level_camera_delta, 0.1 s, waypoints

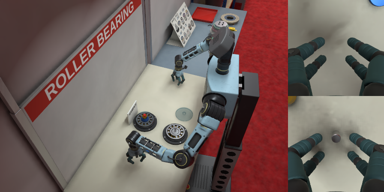R 205 1479 1564, 0 100 0, 57 0 -82, 45, tips 19 -30 131, 19 30 131, -19 30 131, -19 -30 131. L -122 1416 813, 0 100 0, 97 0 25, 37, tips 18 27 131, 19 -27 131, -19 -26 131, -19 26 131. Base. Camera 1499, -4 72 69, 100 5 0

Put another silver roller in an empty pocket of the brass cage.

R500499500500501500485t500512500i500487499m500488500r500512500 L500500500501500500501i500500500m500500500r500500500 B499500500
